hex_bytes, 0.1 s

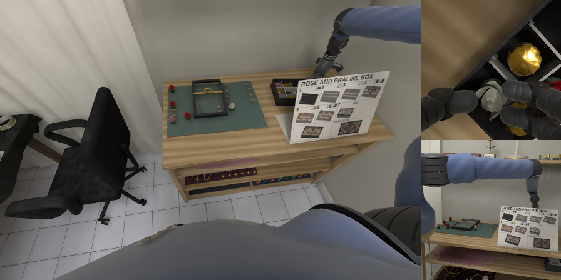R 631 669 847, 14 98 12, -73 19 -66, 24, tips 0 -25 159, 15 20 160, -15 21 160. Base. Head -6 57. Camera 717, 0 84 55, 100 1 0

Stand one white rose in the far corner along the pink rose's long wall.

800800800800800800CD28007E880080081F80180081F800800800800800800
